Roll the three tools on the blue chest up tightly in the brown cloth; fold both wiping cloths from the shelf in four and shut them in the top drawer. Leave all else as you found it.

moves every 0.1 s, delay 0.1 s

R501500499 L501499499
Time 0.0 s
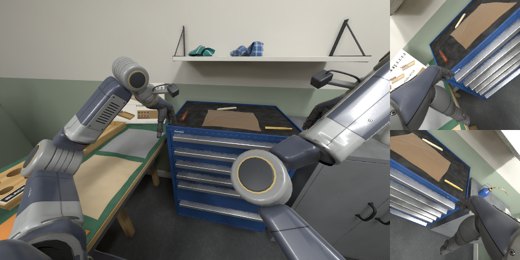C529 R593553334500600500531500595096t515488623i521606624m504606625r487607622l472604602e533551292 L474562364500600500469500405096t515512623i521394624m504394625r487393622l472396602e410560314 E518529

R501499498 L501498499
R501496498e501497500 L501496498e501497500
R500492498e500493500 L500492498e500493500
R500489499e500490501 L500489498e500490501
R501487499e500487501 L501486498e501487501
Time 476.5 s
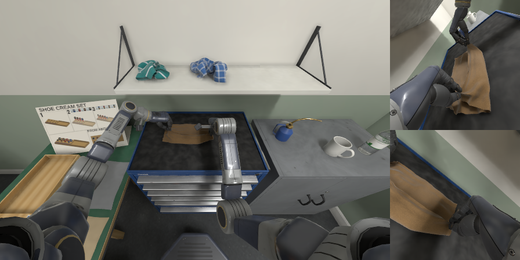C546 R524635376496599516497484599000t514538625i520550626m504550626r487547622l473549610e533626274 L463635384525595515409529471000t514460625i523450626m505454625r487453622l472451609e415600296 E500546

L501498499500499500500
hold
hold
hold
hold
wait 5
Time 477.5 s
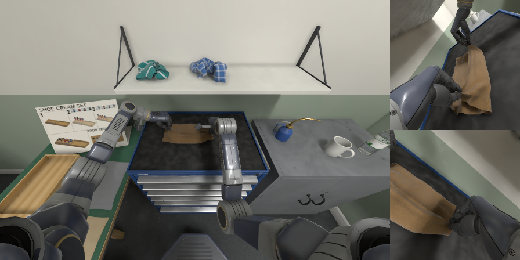C546 R524635376496598517497482598000t514538625i520550626m504550626r487547622l473549610e534626273 L463635384525595516409529470000t514460625i523450626m505454625r487453622l472451609e415601296 E500546

hold
hold
hold
hold
hold
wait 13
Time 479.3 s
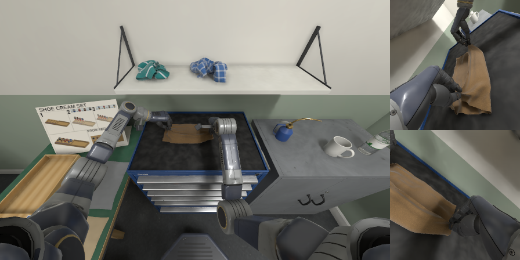C546 R524635376496598517497482598000t514538625i520550626m504550626r487547622l473549610e534626273 L463635384525595516409529470000t514460625i523450626m505454625r487453622l472451609e415601296 E500546

hold
R501500503 L500500501500497500500
R501500507 L500500503500494500500
R501501509 L501500504500494500500
R501502509 L501501504500494500500
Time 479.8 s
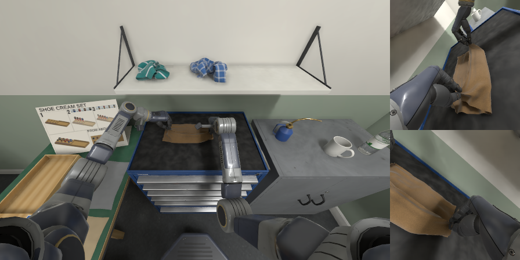C546 R524635378496598517497483598000t514538625i520550626m504550626r487547622l473549610e533625276 L463635385525595517411529465000t514460625i523450626m505454625r487453622l472451609e415601295 E500546

R500502508 L501501504500493500500
R500502508499500500500 L501502504500493501500
R501503507 L501503504500494502500
R501505507499500500500 L501504503499494502500
R500506506499500500500 L502506503499494503500
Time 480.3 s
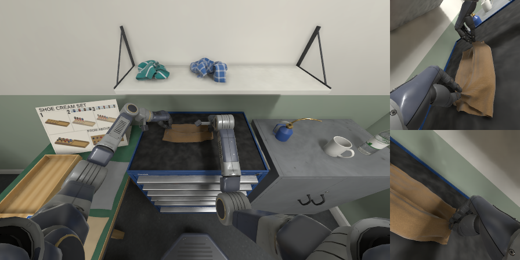C546 R524637383496599516497484599000t514538625i520550626m504550626r487547622l473549610e533623279 L463637388521596519415527454000t514459625i524450626m505454625r487453622l472451609e415603294 E500546

R500505505499500500500 L502507503499495503500
R501503503499500500500 L501504501500497501500
hold
hold
hold
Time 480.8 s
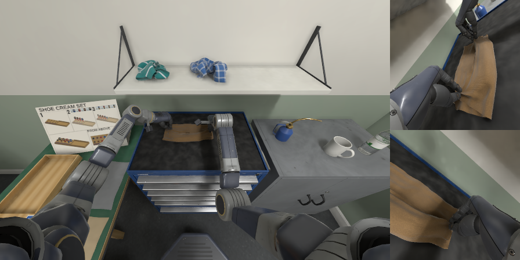C546 R524639386496599514496486599000t514538625i520550626m504550626r487547622l473549610e533622281 L463639390517597519418525449000t514459624i523450626m505454625r487453622l472451609e415603294 E500546

R501501502499500500500 L501502501499500502500
R501503505498500500500 L501505504498500504500
R502505504497500500500 L501506502498501504500
R502506502497500500500 L501506498498501503500
R501505499497500500500 L500504495498502503500
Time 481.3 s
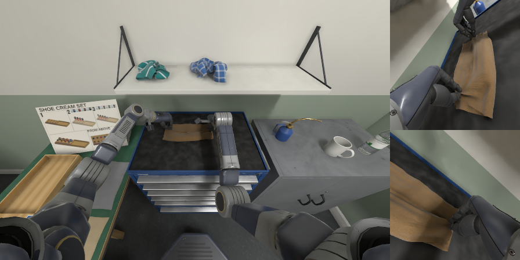C546 R524641387496599510496490599000t514538625i520550626m504550626r487547622l473549610e533620283 L463642391513598516416519449000t514459624i523450626m505454625r487453622l472451609e417601296 E500546

R501505496497500500500 L500503492498503503500
R501504494497500500500 L500502491499503503500
R501503492497500500500 L500500492499503502500
R501501492497500500500 L501499492499503502500
R501500492498500500500 L501500492499503502500
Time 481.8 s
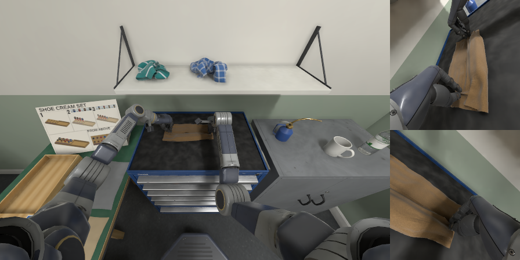C546 R524644385496600504497496600000t514538625i520550626m504550626r487547622l473549610e533620283 L463643387509599513413514453000t514459624i524450626m505454625r487453622l472451609e416601296 E500546

R501500492498500500500 L501500491499503502500e497496500
R501500491498500500500 L501499489499504502500
R501499491498500500500 L500499489499504502500
R501499492 L500500489499503502500
R501500495499500500500 L501499493
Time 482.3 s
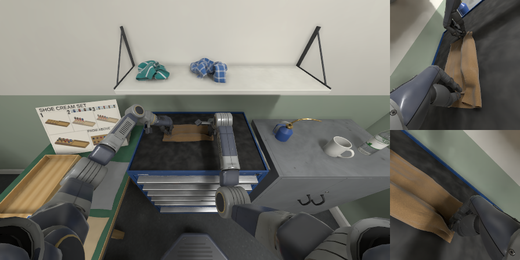C546 R524644381496600501497499600000t514538625i520550626m504550626r487547622l473549610e533621282 L462644382506599510410510459000t514459624i524450626m505454625r487453622l472451609e414601295 E500546

hold
hold
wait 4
R501499499
Rt502519493i500490496m500496497r500502500l499502500 L501499499t502484494i497509496m500502498r500498500l500499500
R501499501t502507497i501500499m500504499r500508500l498508500 L502499499t502496497i498499499m499492501r500492500l499492501
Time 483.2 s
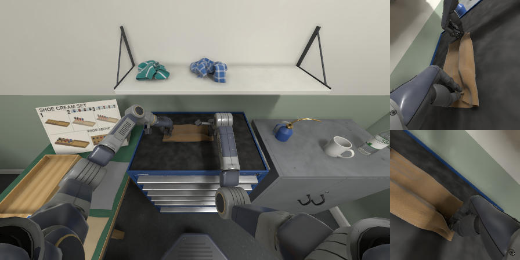C546 R524644380496600500497500600000t514538625i520551626m504550626r487547622l473549610e533621282 L463644381505599510409509459000t514459624i523450626m505454625r487453622l472451609e414601295 E500546

R501499502t501494499i501512501m500515501r499517500l498515501 L503499500t501509499i498488500m499485500r500485500l499485501
R501499502t501489499i501515500m500513499r500514500l500515500 L503498500t501513500i499484500m500482500r500481501l500483500
R501499501t500486500i500517500m500513500r501508499 L503498500t502514501i499482500m500486500r500488500l501489499
R500498501t500492500i500507499m500506499r501506500l501506499 L503499499t500508501i499490499m500493500r500494500l501494499
R500498502m500503500l501504499 L503499499t500502500i500497500
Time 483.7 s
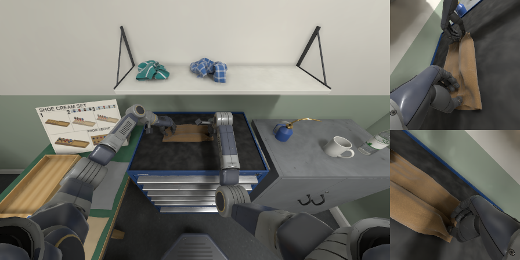C546 R524644382496600500497500600025t515527624i521568626m504566625r488563621l472566610e532620283 L464644382505599510409509459025t515473624i521432626m504434625r487434622l472433609e415601295 E500546

R500499502 L503499499i500501500
Ri500499500 Ll500499500
L501499499i500501500
R502495500 L500496500
R503489501 L499491501
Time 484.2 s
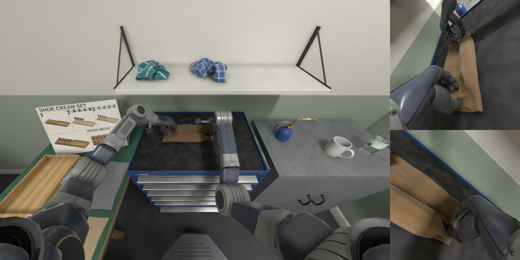C546 R524643383496600500497500600025t515527624i521566625m504567625r488567622l473569609e532619284 L464643382505599510409509459024t515473624i521433626m504434625r487433622l472431609e415601296 E500546

R504485501502500500500 L497488500501499499500
R505486500504500500500 L497488499502497495500
R505488499505500500500 L497488498503495492500
R504490498506500500500 L496487497504493490500
R503493498505500500500 L497490497503494492500
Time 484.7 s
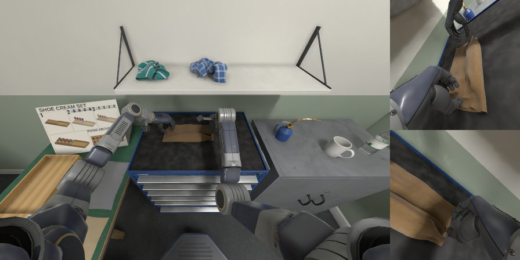C546 R526636384496600507497493600025t515527624i521566625m504567625r488567622l473569609e533620283 L463637383515598515414521453024t515473624i521434626m504434625r487433622l472431609e412603291 E500546

R502497498 L499495498501497496500
hold
L501500500
hold
Lt504498501i500496500m500499500
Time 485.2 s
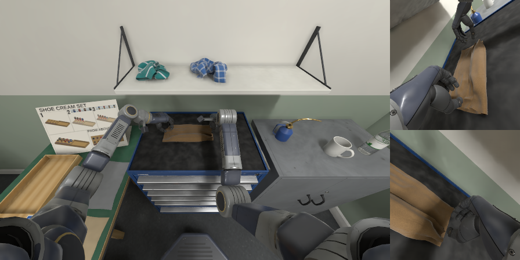C546 R527636384496600509497491600025t515527624i521566625m504567625r488567622l473569609e533621283 L462636383518597516416524451024t515473624i521434626m504434625r487433622l472431609e412605290 E500546

Lt528485497i501481501m500487504r500495501l500499500
Lt547467485i503453494m500455503r498473502l497490500
Lt546450468i505435477m500436493r496445493l492474495
Lt521443457m501431474r496434478l490459486
Lt495453462i502473481r497454478l491459479
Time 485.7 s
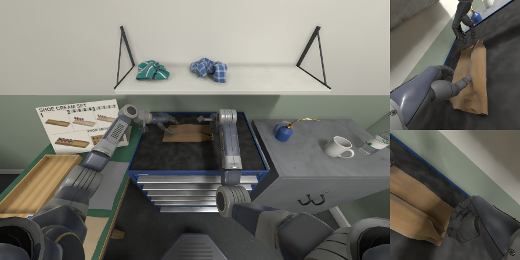C546 R527636384496600509497491600025t515527624i521566625m504567625r488567622l473569609e533621283 L462636383518597516416524451040t570425596i525370609m504369621r484381617l465406605e412605290 E500546

Lt486471476i501490492r499479485l495472481
Lt490487490i501492493m500493493r499491491
Lt496496498l500496495
Lt504507504i500497496r500496496
Lt504504499i500497496l500499499
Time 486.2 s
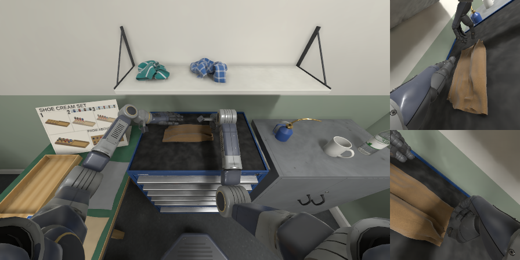C546 R527636384496600509497491600025t515527624i521566625m504567625r488567622l473569609e533621283 L462636383518597516416524451030t557397575i527357598m505347602r482356598l460378586e412605290 E500546

Lt512506498i500497496
Lt532518493i501496495
Lt532519495
Lt529522493
Lt524526490i500501500
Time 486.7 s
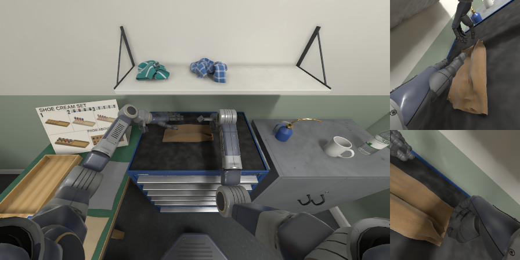C546 R527636384496600509497491600025t515527624i521566625m504567625r488567622l473569609e533621283 L462636383518597516416524451053t592419568i527354594m505347602r482355597l460377585e412605290 E500546

Lt520526489i500501501
Lt516525490i500502502
Lt512523491
Lt509523490
Lt508524489
